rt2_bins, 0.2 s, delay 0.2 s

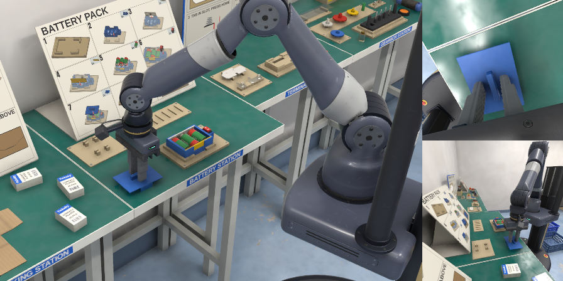R 497 260 30, 0 0 -100, 96 -29 0, 24. Camera -287 1306 1081, 40 -70 -59, -85 -53 6

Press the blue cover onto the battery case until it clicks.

0 128 128 128 128 128 128 255
